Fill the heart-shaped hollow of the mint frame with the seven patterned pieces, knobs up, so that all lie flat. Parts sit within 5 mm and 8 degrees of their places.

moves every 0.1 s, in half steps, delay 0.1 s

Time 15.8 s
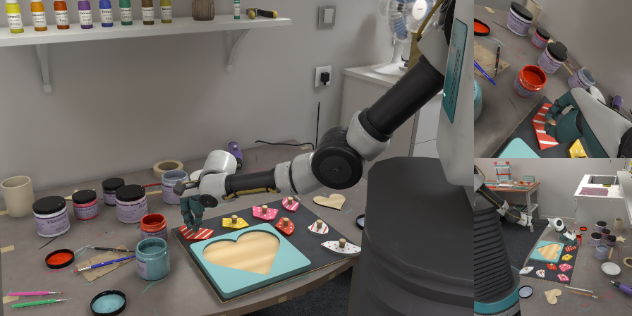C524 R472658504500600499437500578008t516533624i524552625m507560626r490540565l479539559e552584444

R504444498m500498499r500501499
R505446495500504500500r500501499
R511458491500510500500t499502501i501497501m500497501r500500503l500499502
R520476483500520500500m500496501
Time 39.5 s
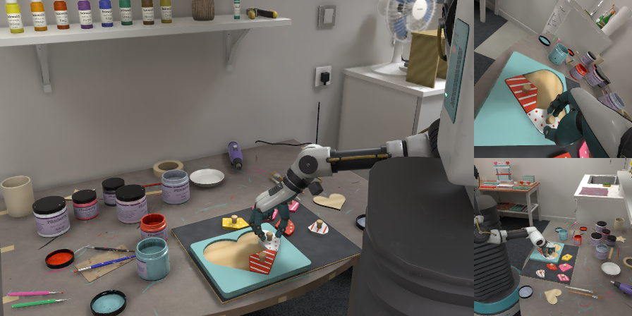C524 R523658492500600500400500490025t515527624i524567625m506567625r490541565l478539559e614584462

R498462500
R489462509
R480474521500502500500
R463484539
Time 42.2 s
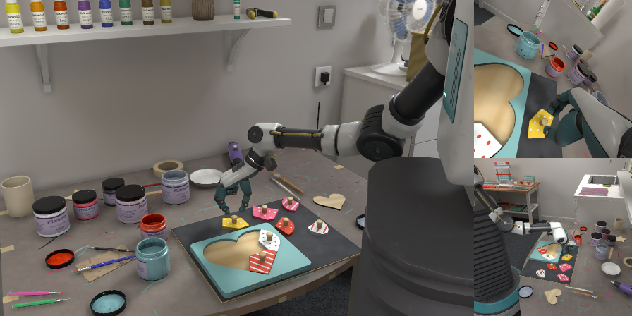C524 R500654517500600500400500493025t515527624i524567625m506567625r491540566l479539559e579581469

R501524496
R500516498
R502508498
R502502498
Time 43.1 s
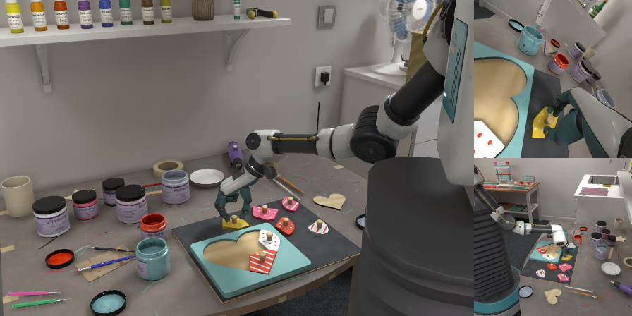C524 R500659517500600500400500493025t515527624i524567626m506567625r491540566l479539559e576581468

Rt500504500i500494500m500496500
Rt500504500i500494500m500495500
Ri500494500
Rt500504500i500494500m500495500
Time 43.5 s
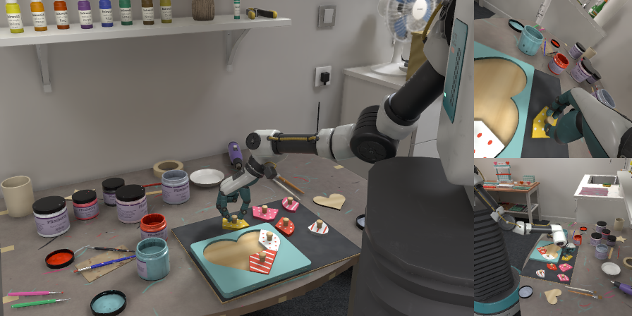C524 R500659517500600500400500493013t515532624i524559626m506561625r491540566l479539559e576581468

Rt500499500i500499499m500495500
Rt500501500i499497499m500499500
Rt500504499i499497499m500500499r500500499l500500499
Rr500500498l500500498
R502488498
R502474498r499501498l500500498
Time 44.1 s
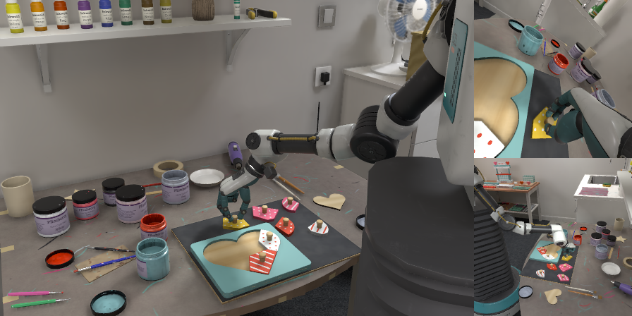C524 R500659517500600500400500493011t515532625i524557626m506559625r491540565l479539559e576581468

R502458498
R502444498
R502444498500504500500
R503458494500510500500
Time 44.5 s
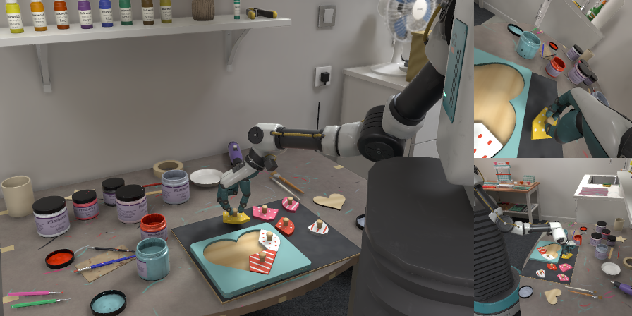C524 R500652517500600500400500493011t514532625i524557626m506559625r490541563l479540557e581581469

R503474490500520500500
R504486483500530500500
R506494481500536500500
R505496479500538500500
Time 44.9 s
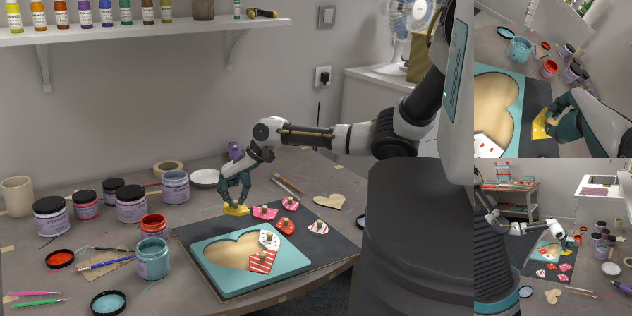C524 R500646516500600500400500507011t514532625i524557626m506559625r490541563l479539557e587583468

R506496481500540502500
R505498479500540500500
R506498481500540500500
R504496481500538500500
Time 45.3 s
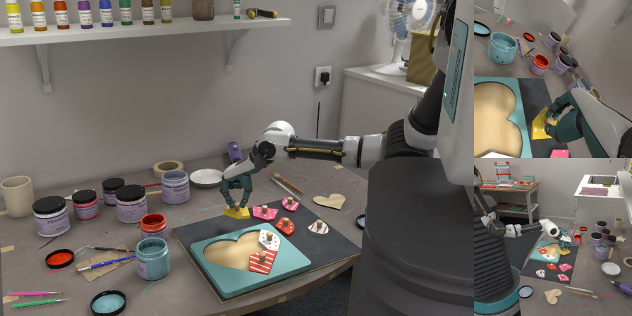C524 R502646512500600500406500534011t514532625i524557626m506559625r490541563l479539557e592587462

R504496481500538502500
R506496481500540500500t502504499
R506498481500540500500
R504496481500538500500
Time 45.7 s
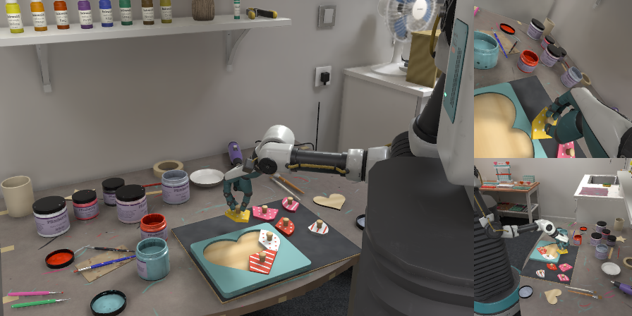C524 R503646508500600500419500559011t515532624i524557626m506559625r490541563l479539557e592591455

R506498481500538500500
R506498481500540500500
R506498481500540500500
R504496481500538500500
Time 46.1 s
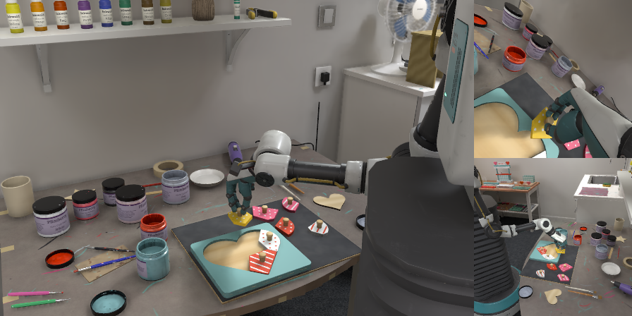C524 R504646505499600500438500579011t515532624i524557626m506559625r490541563l479539557e590594448

R504496481500538498500
R506496481502538498500
R506498481502540500500
R506498481500538500500
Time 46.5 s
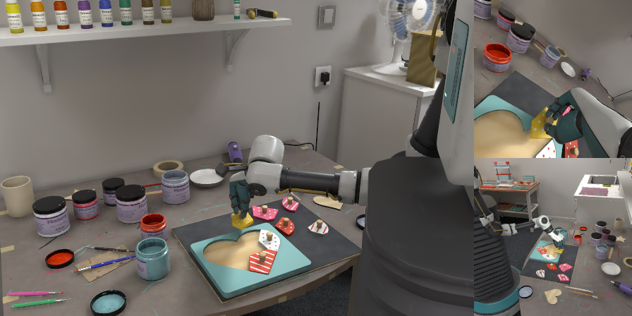C524 R505646502500600500462500593011t515532624i524557626m506559625r490541563l479539557e586596441

R504496481500538500500
R506496481500538500500
R506498481500540500500
R506498483500540500500
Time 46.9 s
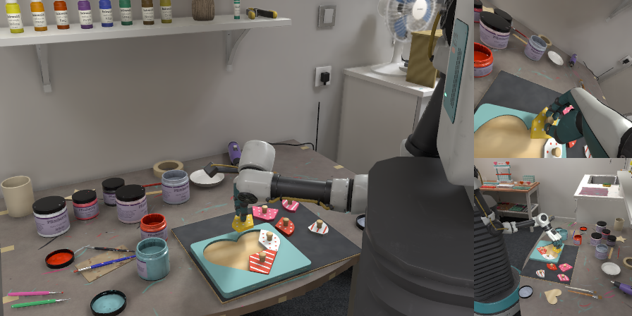C524 R506646498500600500489500599011t515532624i524557626m506559625r490541563l479539557e581597436

R504498481500540500500
R506498481500538498500
R506496481500538498500
R506496481500538500500
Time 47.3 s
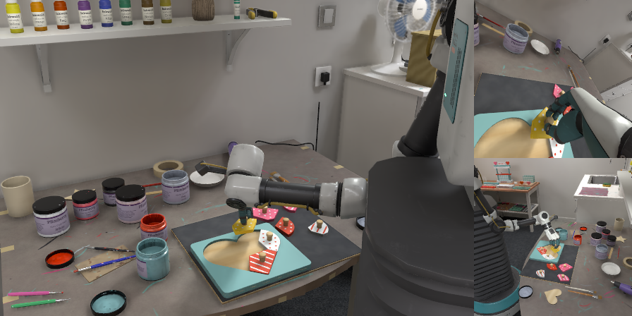C524 R507646494500600500517500598011t515532624i524557626m506559625r490541563l479539557e575596433

R506496481500538500500
R506496481500538500500t500503499
R506496481500540500500
R506498481500538500500
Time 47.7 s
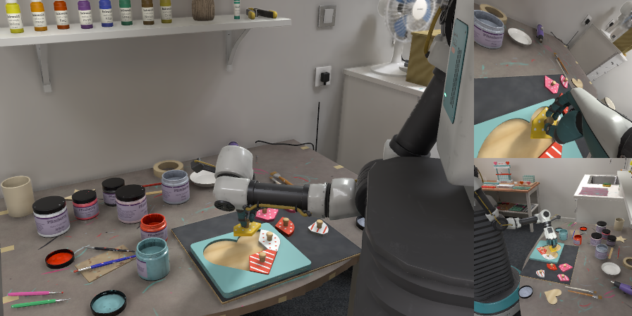C524 R508646491500600500544500590011t515532624i524557626m506559625r490541563l479539557e569595431

R506496481500538500500
R506496481500538500500
R506498481500540500500
R506502483498540500500
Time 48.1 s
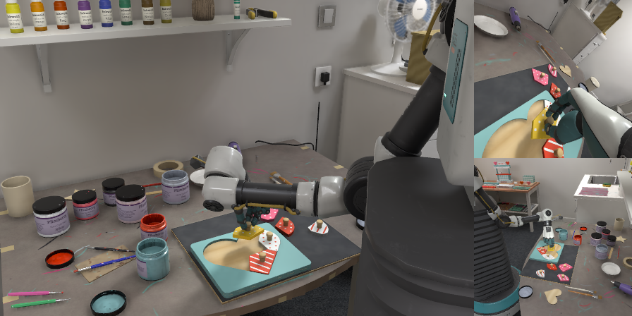C524 R509646487500600501567500575011t515532624i524557626m506559625r490541563l479539557e563593430

R506508485498534500500
R504518487500524500500
R503524490500514498500
R501522496500506500500
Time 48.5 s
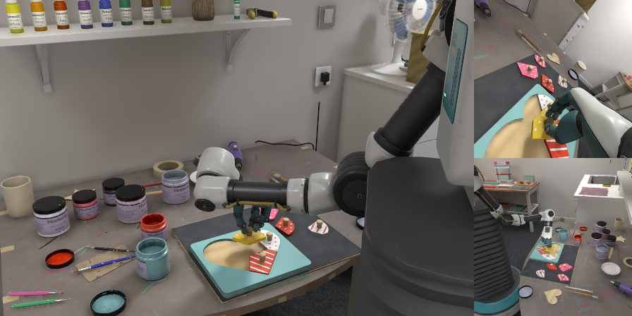C524 R510649485500600500583500557011t515532624i524557626m506559625r490541563l479539557e559591431

R500516498
hold
R500500498
hold
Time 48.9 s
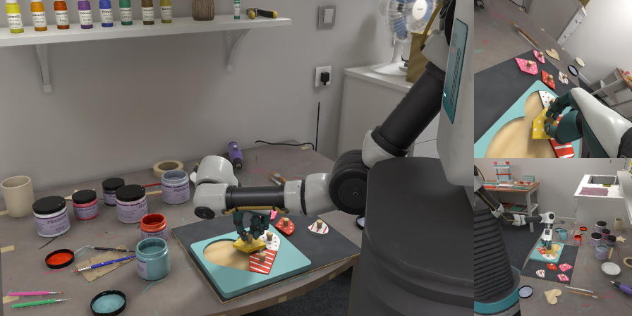C524 R510653484500600500584500554011t515532624i524557626m506559625r490541563l479539557e557590431

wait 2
R502498500
R502502500
R504504499500498500500
R502506500
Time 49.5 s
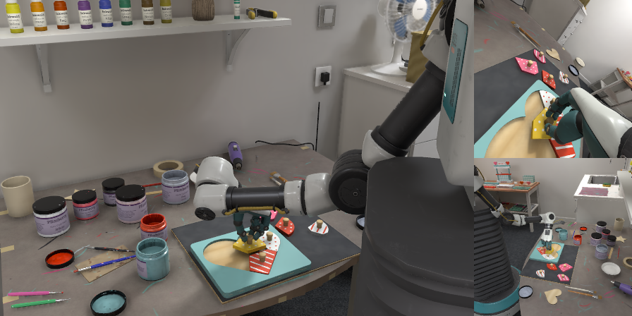C524 R510654484500600500584500554011t515532624i524557626m506559625r490541563l479539557e557590432

R502508500
R502508498
R504504498
R503502496
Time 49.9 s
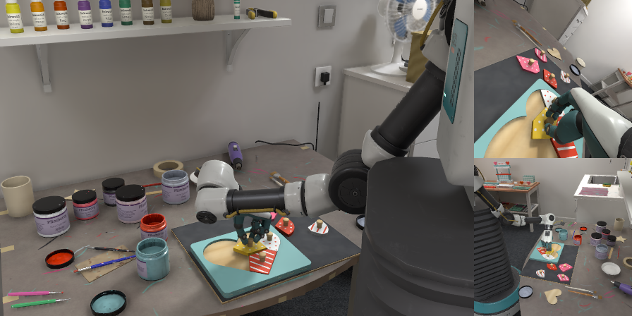C524 R510656484500600500584500555011t515532624i524557626m506559625r490541563l479539557e557590432

R503502496
R504504498
hold
hold
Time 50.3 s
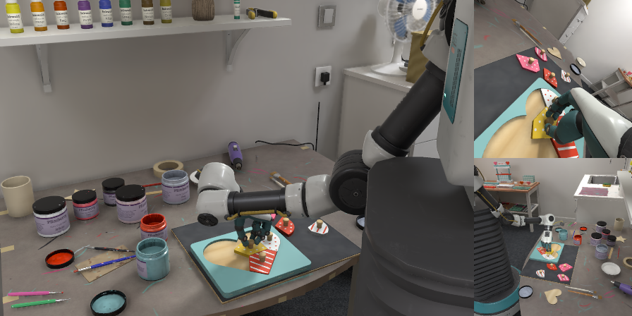C524 R511657484500600500583500555011t515532624i524557626m506559625r490541563l479539557e557590431

R502498498
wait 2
Rt500502500i500499500
Rt499500500i500499500
Rt500498500i500502500m500502500
Rt500496500i500505500m500505500
Rt501493499i500512499m500508500r500500501l500500501
Rt501495500i500510500r500500502l500500502
Rt500499500i500505500
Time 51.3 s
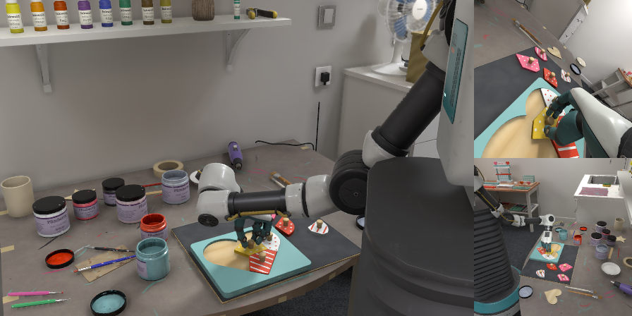C524 R511657484500600500583500555021t515527624i524562626m506564625r490541563l478539557e558590432

Rr500500502
R502486498l501500501
R502468498
R508462503
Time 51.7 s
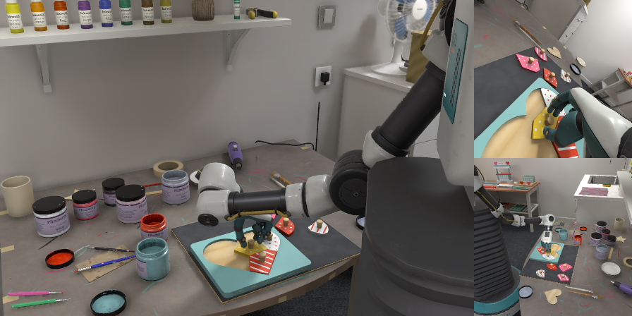C524 R511657484500600500584500555026t515526624i524568626m506567625r490541565l478539559e558590431

R519466510
R541478521
R563488532r500499500
R576494541
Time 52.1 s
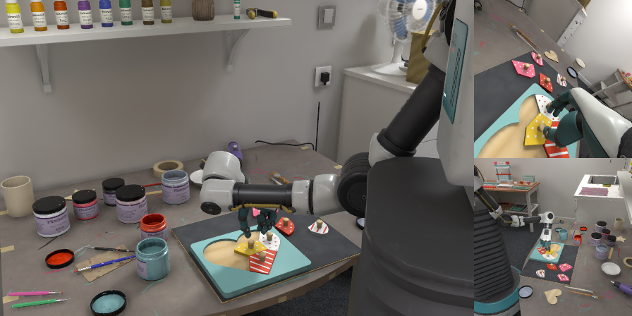C524 R515651486500600500583500555026t515526624i524567626m506567625r490541566l479539559e563592433

R580496542
R580496544
R580498542
R580496542
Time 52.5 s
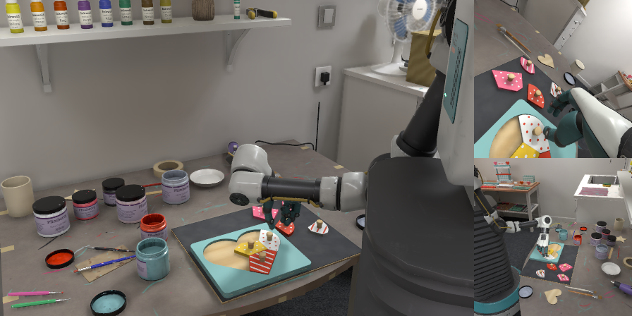C524 R531650495500600500583500555026t515526624i524567626m506567625r490540566l479539559e578595439

R580496542500502500500
R578498543
R580500542
R569502538
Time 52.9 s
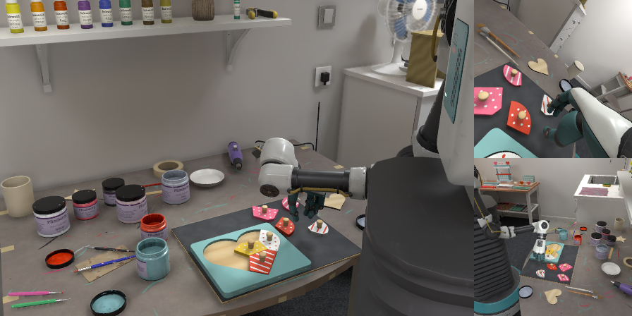C524 R547650504499600500584501554026t515526624i524567626m506567625r490540566l479539559e594594448

R550504528
R528506515
R513508504
R502508500
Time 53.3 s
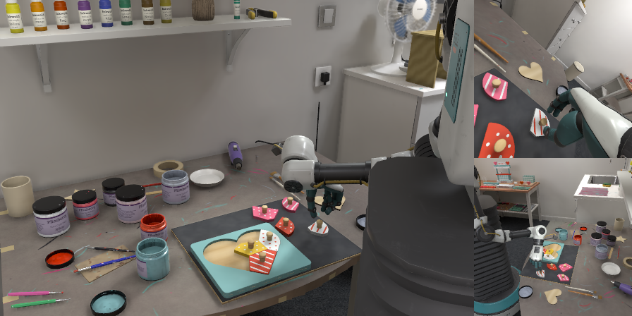C524 R558652511499600500584501554026t515526624i524567626m506567625r490540566l479539559e605591454

hold
R498500498
hold
hold
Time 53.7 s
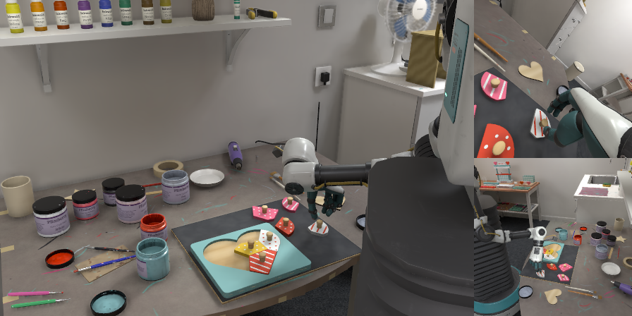C524 R558653511500600500584501554026t515526624i524567626m506567625r490540566l479539559e604591454

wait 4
R498498500
hold
hold
hold
R500510498
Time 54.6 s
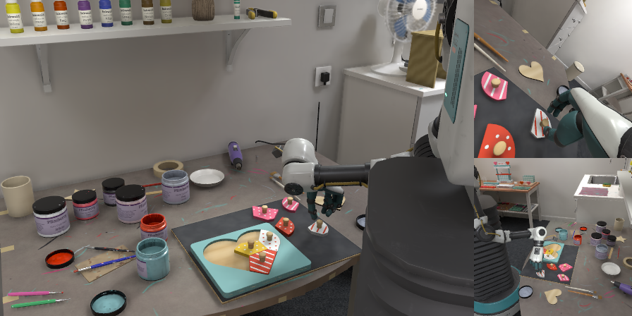C524 R558654511500600500584500554026t515526624i524567626m506567625r490540566l479539559e604591454

R499522496
R499526496
R498520498
R500512498
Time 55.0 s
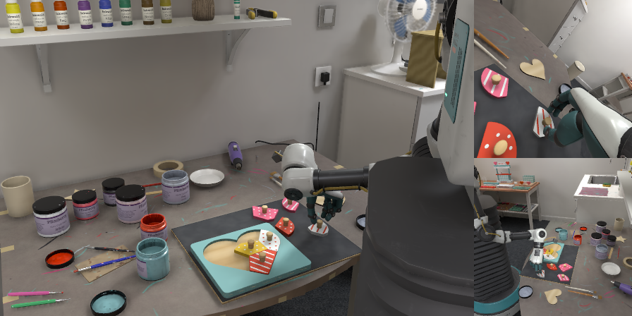C524 R558657511499600500584501554026t515526624i524567626m506567625r490540566l479539559e603592452

R500504500
hold
hold
R500496498
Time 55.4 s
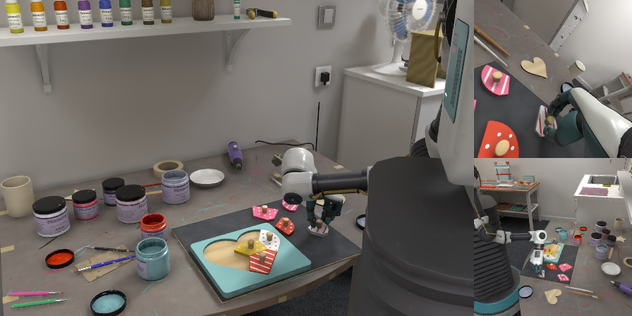C524 R558660511499600500584501554026t515526624i524567626m506567625r490540566l479539559e602592452

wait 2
Rt500505500i500494500m500496501
hold
Rt500505500i500493499m500495500
Rt500504500i500493500m500494500
Rt500504500i500494500m500494500
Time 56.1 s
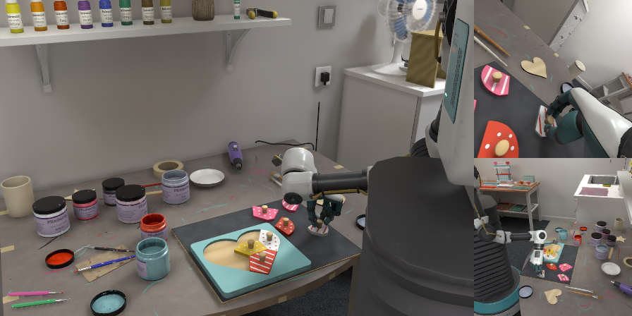C524 R558659511500600500584501554016t515531624i524561626m506563626r490540566l479539559e602592452

Rt500505500i500496500m500494500
Rt500502499m500498499
Rt501503499r500501499l500500499
R500490498i499498499r500501498l500500498
R500476498r500500497
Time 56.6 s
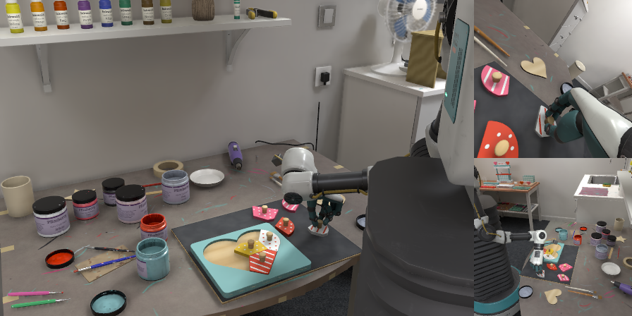C524 R558659511500600500584501554011t515532625i524557626m507559626r490540566l479539559e602592452

R500458500r500500498
R500446498
R494446497500496500500
R485458494500490498500
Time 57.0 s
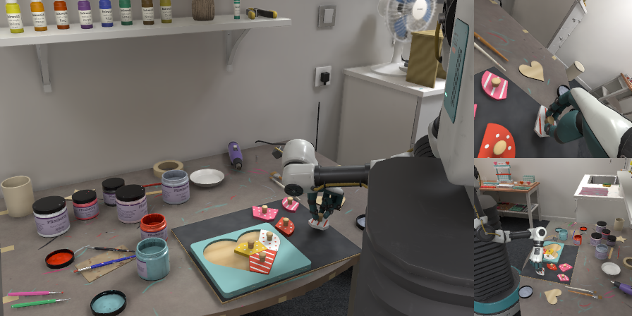C524 R558653511499600500584500554012t515532625i524558626m507559626r490540563l479539557e605591454

R470474488500480498500
R455486481500472500500
R445494479500464500500
R443498479502462500500
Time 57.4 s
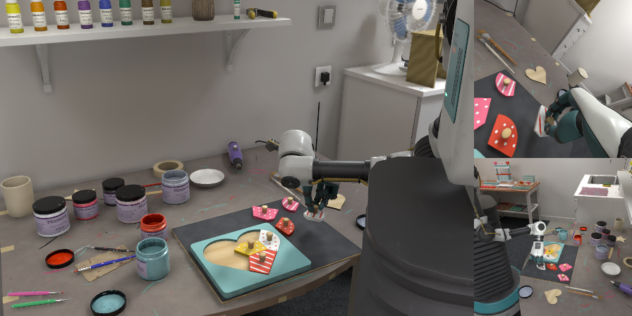C524 R553647509500600500576500565012t515532625i524558626m507559626r490540563l479539557e604592452

R443498479502462500500
R443498477500460500500
R443496477500460502500
R445498477500462502500
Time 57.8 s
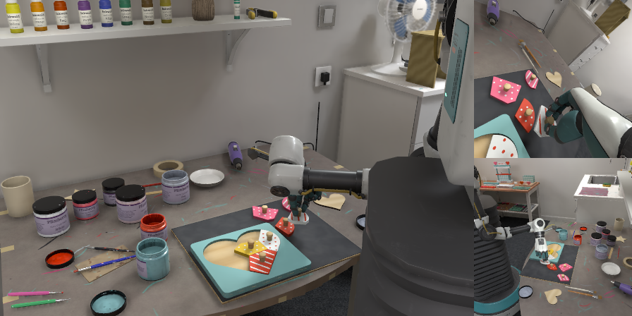C524 R541647505501600500555500583012t515532625i524558626m507559626r490540563l479539557e598595445

R445498477500462500500
R443496477500462500500
R443496479500462502500
R445498479500462502500t499504499r500500499l500500499
